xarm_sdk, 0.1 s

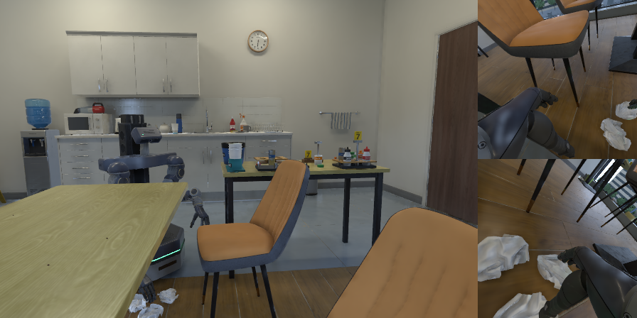R 423 -249 90, -3 2 -100, 99 16 -2, 96, tips 15 -12 123, 21 105 124, 4 106 125, -13 107 121, -28 101 104. L 447 98 374, -4 -36 -93, -100 -4 5, 94, tips 15 8 124, 21 -101 126, 4 -102 126, -13 -102 122, -28 -101 104. Base. Camera 1750 -940 1022, -67 73 -13, 74 67 -1
right.set_servo_cartesian([423.2, -249.1, 89.6, -178.6, -1.5, 99.1])
right.set_gripper_position(850)
right.move_thumb(14.9, -12.3, 123.0)
right.move_index(21.0, 105.3, 124.3)
right.move_middle(4.5, 106.0, 125.5)
right.move_ring(-12.8, 106.8, 121.4)
right.move_little(-27.6, 101.1, 104.0)
left.set_servo_cartesian([447.1, 97.5, 374.4, 176.7, -20.7, -86.4])
left.set_gripper_position(831)
left.move_thumb(14.7, 7.6, 124.3)
left.move_index(21.4, -100.8, 125.9)
left.move_middle(4.1, -101.7, 125.6)
left.move_ring(-13.0, -102.0, 121.9)
left.move_little(-28.0, -101.1, 103.8)
base.move(0.0, 0.0, 0.0)

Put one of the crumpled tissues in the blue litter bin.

right.set_servo_cartesian([414.3, -265.6, 84.8, -179.1, -1.5, 96.1])
right.move_thumb(15.0, -12.6, 123.0)
right.move_index(20.9, 105.3, 124.3)
right.move_ring(-12.7, 106.6, 121.4)
right.move_little(-28.4, 104.5, 101.8)
left.set_servo_cartesian([447.2, 97.6, 374.0, 176.7, -20.7, -86.4])
left.set_gripper_position(833)
left.move_thumb(14.7, 7.8, 124.7)
left.move_index(21.4, -101.9, 125.8)
left.move_middle(4.1, -101.9, 125.6)
left.move_ring(-13.0, -102.2, 121.8)
left.move_little(-27.9, -100.5, 104.0)
base.move(-0.1, 0.0, 0.0)
